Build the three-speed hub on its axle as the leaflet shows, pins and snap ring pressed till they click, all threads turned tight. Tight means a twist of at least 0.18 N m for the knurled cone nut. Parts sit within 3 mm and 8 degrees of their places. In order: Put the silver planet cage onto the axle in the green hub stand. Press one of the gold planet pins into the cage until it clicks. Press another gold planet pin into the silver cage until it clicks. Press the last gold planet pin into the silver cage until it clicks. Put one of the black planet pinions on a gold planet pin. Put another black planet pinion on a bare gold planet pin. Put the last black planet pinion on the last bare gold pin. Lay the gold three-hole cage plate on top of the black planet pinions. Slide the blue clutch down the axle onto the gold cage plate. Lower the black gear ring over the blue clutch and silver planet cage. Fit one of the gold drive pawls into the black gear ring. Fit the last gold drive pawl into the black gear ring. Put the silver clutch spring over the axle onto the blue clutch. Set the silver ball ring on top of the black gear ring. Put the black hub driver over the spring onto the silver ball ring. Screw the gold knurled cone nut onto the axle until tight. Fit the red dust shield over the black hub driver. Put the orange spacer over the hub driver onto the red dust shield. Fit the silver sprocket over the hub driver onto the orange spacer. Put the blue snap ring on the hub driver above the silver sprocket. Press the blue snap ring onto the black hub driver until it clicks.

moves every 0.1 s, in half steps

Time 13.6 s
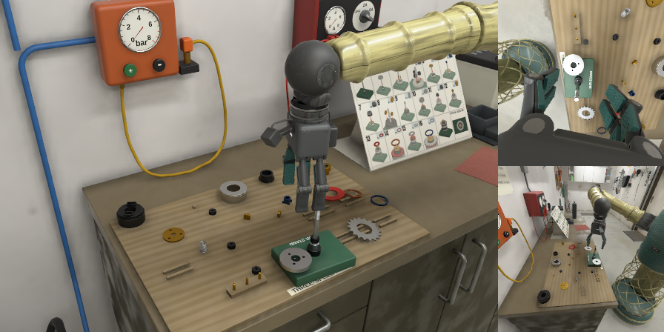C530 R524617430500600499484501599081e635553476

R499490496500508500500
R498484494500518500500
R498488492500526500500
R498496492500530500494
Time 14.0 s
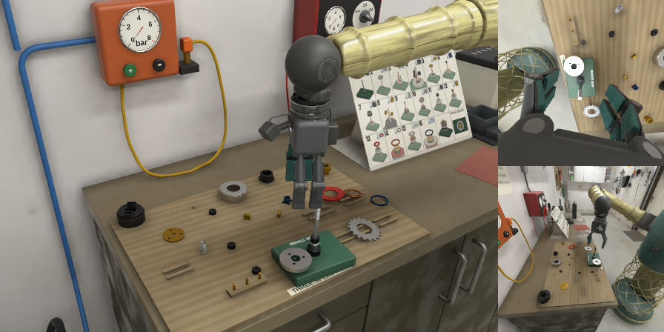C530 R524614429500600499499501600081e635550475

R498500492500534500500e497492497
R498500492500534500500e495494497
R497500490500536500500e493492496
R497500490502536499500e495488495
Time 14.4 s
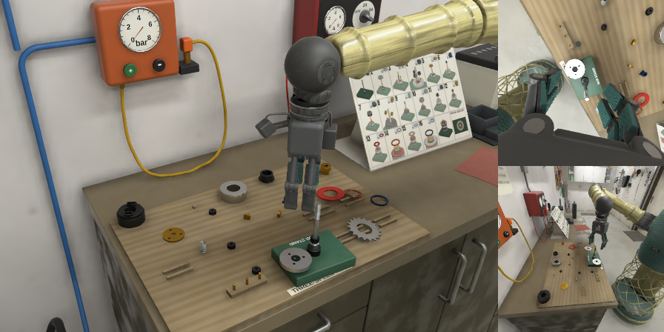C530 R523615427499600500526501597075e634548474

R497500490502536499500e495488495
R497500490500536500500
R498502492500536500500
R498502492500536500500
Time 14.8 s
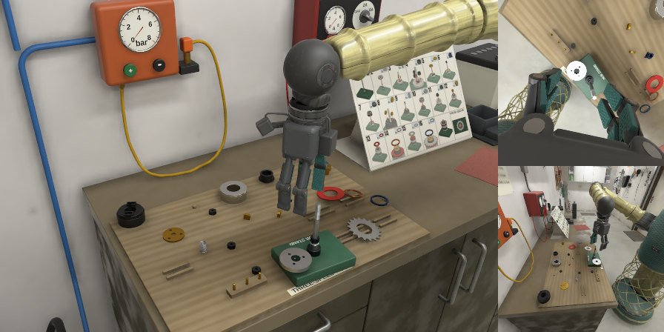C530 R523615426500600500551500586075e633546473

R497502490500536500500e497492497
R499502490500536500500e495494497
R500502492500536500500
R497502490500536500500
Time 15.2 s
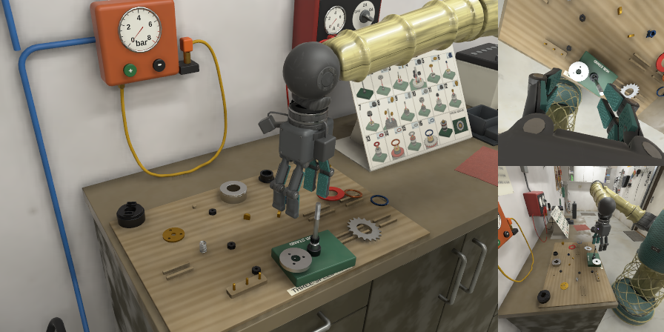C530 R522616424500600500573500569075e632543472

R497502490500536500500
R497504490500536500500e495492495
R498504492500536500500e495494495
R498504492500536500500e497490495
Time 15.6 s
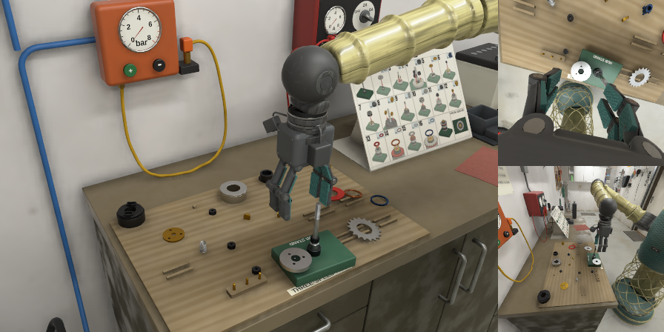C530 R522616422500600500589500546075e630541470

R497504490500536500500e494488493
R499504488500534500500e494488493
R499506490500534500500e494488493
R498510492500534500500e495490495
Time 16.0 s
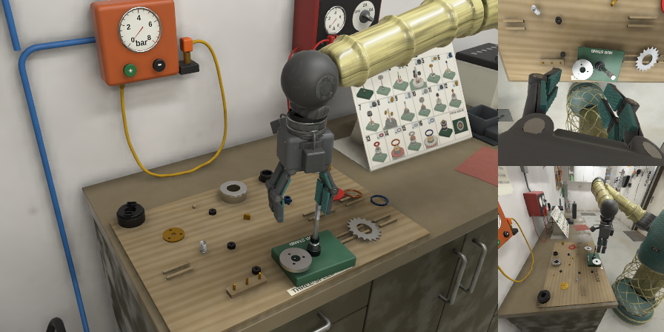C530 R522618420500600500598500521075e629538469

R498524494500530500500e491498498
R498542494500524500500e488506501
R498554494500522500500e485510504
R498558494500520500500e481512505
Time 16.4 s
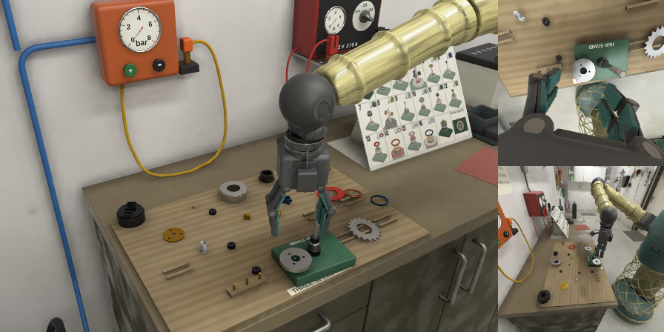C530 R521627419500600500600500502075e626539469

R498554494500518500500e483512505
R501550496500516500500e485512504
R501548496500516500500e485512504
R499546496500516500500e485512504
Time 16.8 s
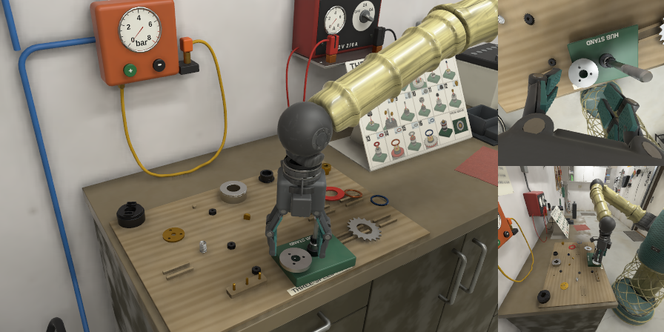C530 R521639418500600500599500489075e622541470

R497542497500510500500e485512504
R499536498500504500500e489512505
R501522498
R500510500
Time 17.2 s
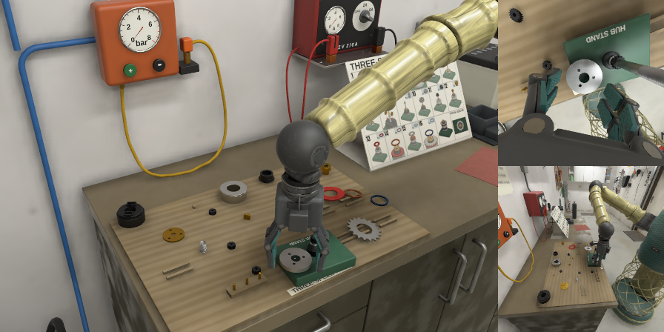C530 R521645418500600500599500486075e619544470

hold
R499500498
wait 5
R501498502
hold
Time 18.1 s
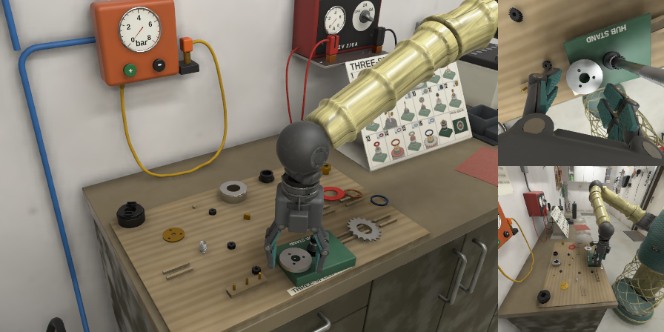C530 R521645418500600500599500486075e619544470

R500500500
hold
R499500498500502500500
R499506498
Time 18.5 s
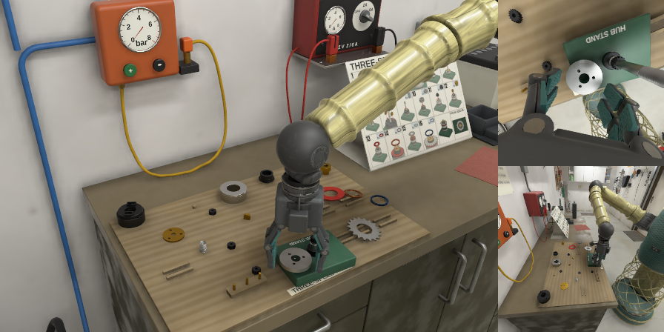C530 R521645418500600500599500485075e619544470

R500518500
R500520500
hold
R501502498501500502500
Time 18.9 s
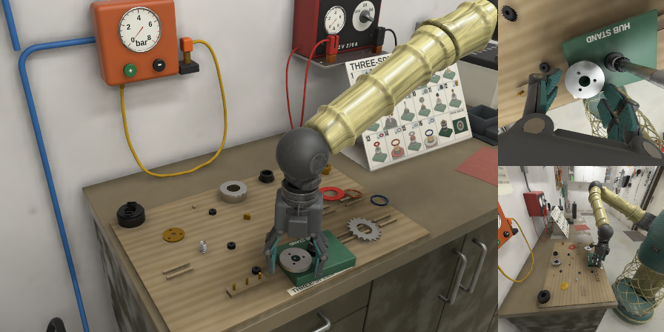C530 R521648418500600500599500485075e618544471

R501500498501500502460
R500500500500500500460
R498500501500500500460
R500500500500500500460
R500500500500500500490
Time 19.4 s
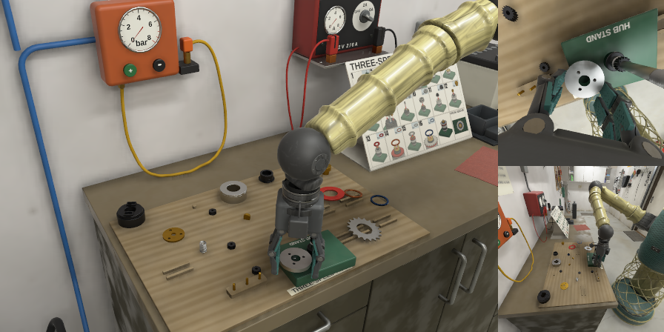C530 R521648418500600500599500485061e619544471

R500500500500500500490
R500500500500500500490
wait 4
R500478500e511498501
R500454500e518488497
R502442499e521480494
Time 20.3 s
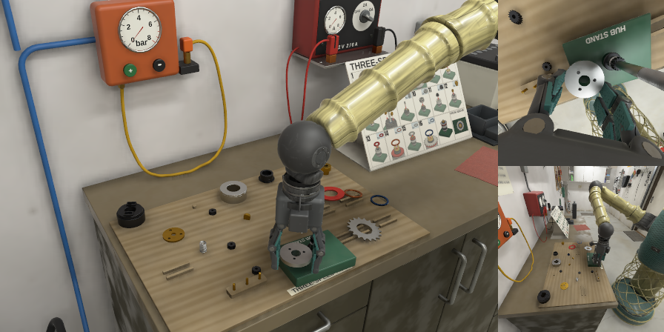C530 R521644418499600500599500485061e621544471

R502438499500502500500e521478492
R501440502e520478490
R501440504e518478491
R501440502500502500500e516480491
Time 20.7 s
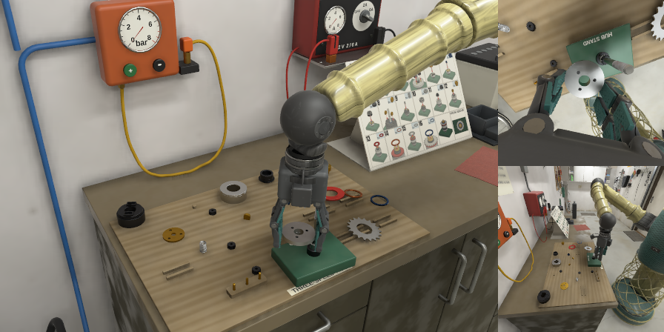C530 R522631419499600500599501484061e625539469

R501440502e516478490
R502442501e516480490
R503444503502502499500e516482491
R510452514500508500500
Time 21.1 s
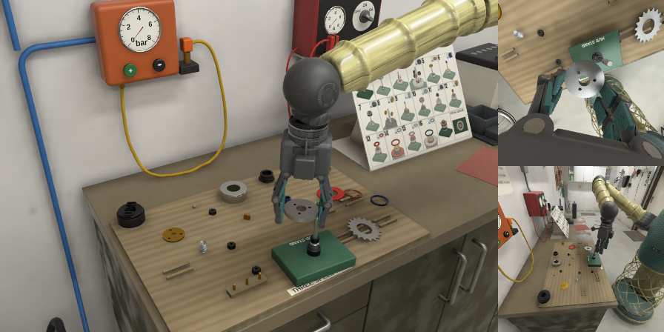C530 R522619420499600500598501483061e630535467

R519462526499516498500
R530476542500524500500
R539490552500528500500e560512507
R539498552502528499500e554518508
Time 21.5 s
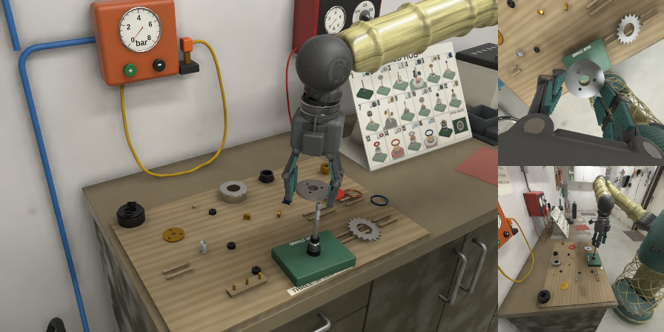C530 R528613428499600499594501467061e641535467

R532504543501524498500e543516507
R519512526501516498500
R508520512502508499500
R501514504
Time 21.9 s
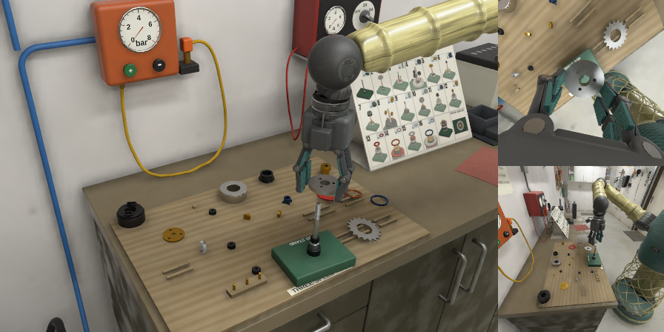C530 R533616434500600500589500455061e647538469

R500504500
hold
hold
hold
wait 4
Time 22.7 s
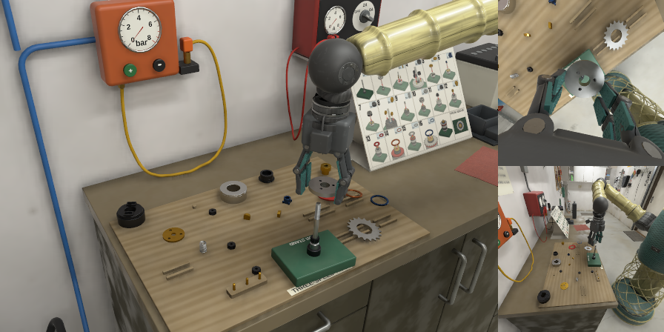C530 R533617435499600500589500455061e647538469

R493500483500498500500
R487502466499496498500
R483502461499494498500
R485504467500494500500e472494497
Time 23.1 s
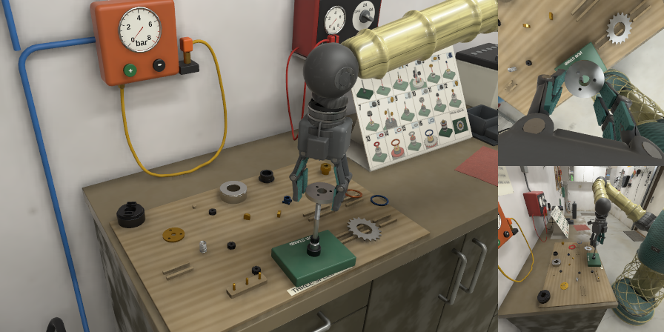C530 R531618429500600500590499457061e642536468

R493520481e480506503
R499538496e488514508
R500558500e486520510
R500568500e482524511
